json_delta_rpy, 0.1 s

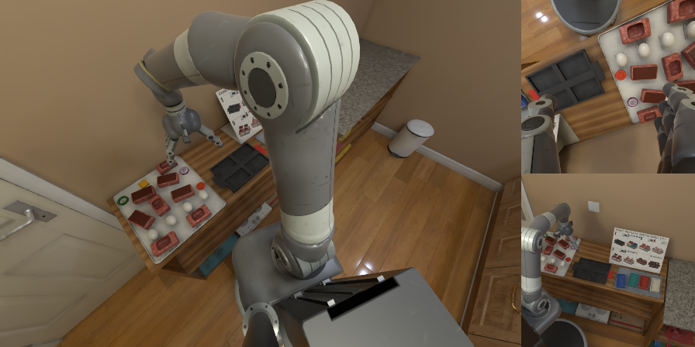R 503 211 279, 0 0 -100, 0 100 0, 152, tips 0 -92 176, 30 90 178, 0 90 178, -30 90 178. Base. Camera 6 133 789, 51 -19 -84, -34 -94 0

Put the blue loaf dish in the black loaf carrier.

{"base": {"forward": 0.0, "left": 0.0, "turn_left": -3.4}}
